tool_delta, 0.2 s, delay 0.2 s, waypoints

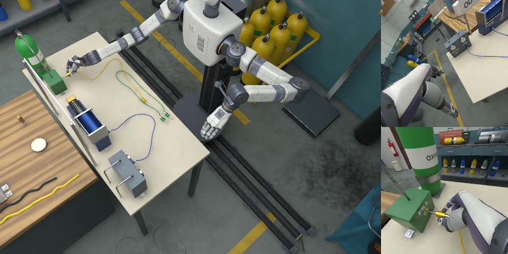R -635 1511 1136, -49 76 -42, -65 1 76, 5, tips 17 33 124, 16 61 125, 7 46 62, -10 43 56, -22 42 51. L 179 1249 663, 0 100 0, 75 0 66, 96, tips 15 12 123, 21 -106 124, 4 -106 125, -13 -107 122, -28 -104 102. Base. Camera 1567, 6 88 47, 100 -6 0

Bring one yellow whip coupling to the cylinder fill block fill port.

R508498508500500500495t501511497i501490497m500500500r500500500l501499501 L500500500 B500501500
